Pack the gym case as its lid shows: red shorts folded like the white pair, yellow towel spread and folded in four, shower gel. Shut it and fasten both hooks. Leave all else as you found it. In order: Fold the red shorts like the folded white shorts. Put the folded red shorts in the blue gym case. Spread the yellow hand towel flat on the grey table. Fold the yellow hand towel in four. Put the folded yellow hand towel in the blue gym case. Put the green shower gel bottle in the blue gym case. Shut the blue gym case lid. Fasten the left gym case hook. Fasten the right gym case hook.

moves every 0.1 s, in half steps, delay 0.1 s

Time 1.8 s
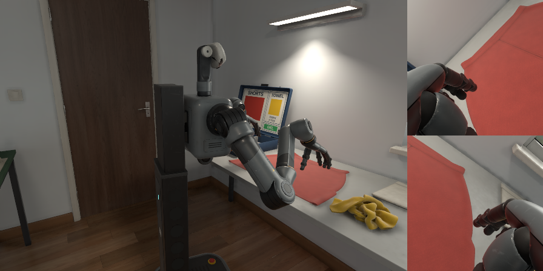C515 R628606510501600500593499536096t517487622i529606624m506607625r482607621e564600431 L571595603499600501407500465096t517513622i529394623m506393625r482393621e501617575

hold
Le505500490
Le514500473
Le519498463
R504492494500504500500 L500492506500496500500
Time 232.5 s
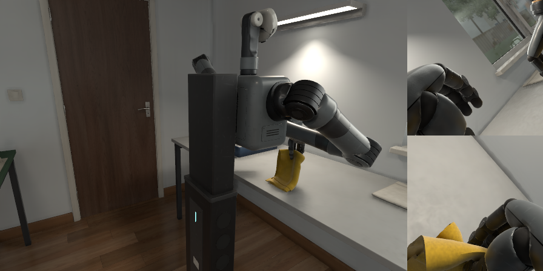C515 R617606543494600492565510575009t516533623i525559625m506558625r487553621e635566442 L587589590563577491424564511041t516482624i526425625m506425625r485424621e498491586

R519448492509502493500
R519448492507502493500
R517450493507502493500
R516448495509502493500
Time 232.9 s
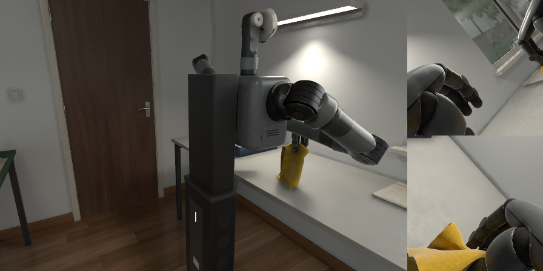C515 R621595541499600499567502575009t516533623i525559625m506559625r487554621e638563439 L587589590563577491424564511041t516482624i526425625m506425625r485424621e498491586

R517448493507502493500 L500500500
R519450492506502495500
R527450486509504493500i498480492
R540452479509508491500
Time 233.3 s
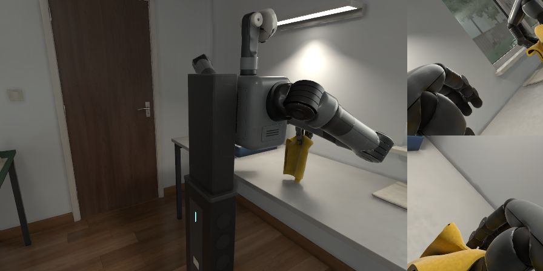C515 R626582539505600505568493573009t516534623i525560625m506559625r487554621e640559436 L587589590563577491424564511041t516482624i526425625m506425625r485424621e498491586

R546452476509508491500e515476469
R546452476509508491500t505531487
R544452478509508491500
R544454478509508489500
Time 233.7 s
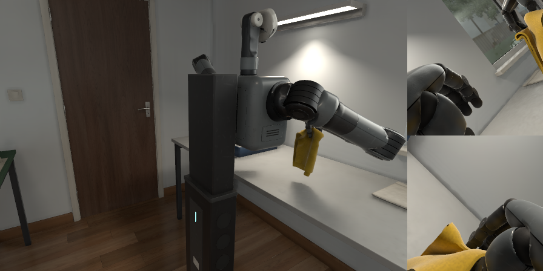C515 R636572535512599512572483568009t515534623i525560625m506559626r487554621e643555429 L587589590563577491424564511041t516482624i526425625m506425625r485424621e498492586

R544454478509510489500m500488494
R542454479509510491500
R527472486
R508490495
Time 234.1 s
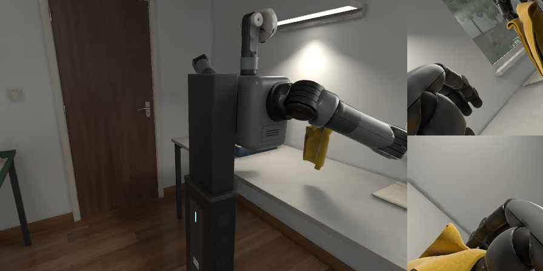C515 R644563531518597516574476563009t515534623i525560625m506559626r487555622e644552425 L587589590563577491424564511041t516482624i526425625m506425625r485424621e498491586

R500498500500500498500
hold
hold
hold
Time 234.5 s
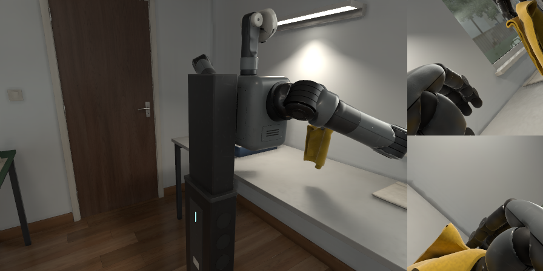C515 R645563531519597516574475563009t515534623i525560625m506559626r487555622e644552424 L587589590563577491424564511041t516482624i526425625m506425625r485424621e498491586

hold
hold
hold
hold
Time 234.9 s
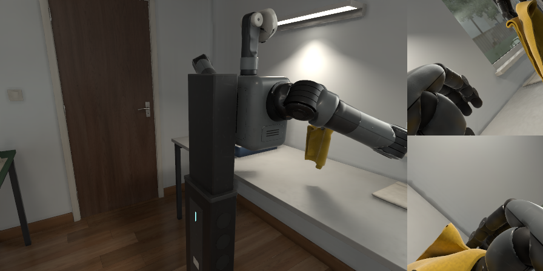C515 R645563531519597516574475563009t515534623i525560625m506559626r487555622e644552424 L587589590563577491424564511041t516482624i526425625m506425625r485424621e498491586

hold
hold
B500500503
B500500509
